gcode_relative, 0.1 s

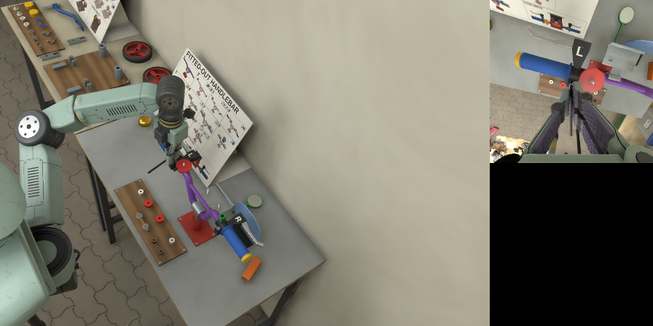R 638 160 255, 0 0 -100, 26 -96 0, 4. Base. Camera 250 -551 1263, 44 45 -78, 82 -56 14

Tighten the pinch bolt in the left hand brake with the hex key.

G91 G1 X0.0 Y1.2 Z0.0 A0.0 B0.0 C-12.5 S0.0
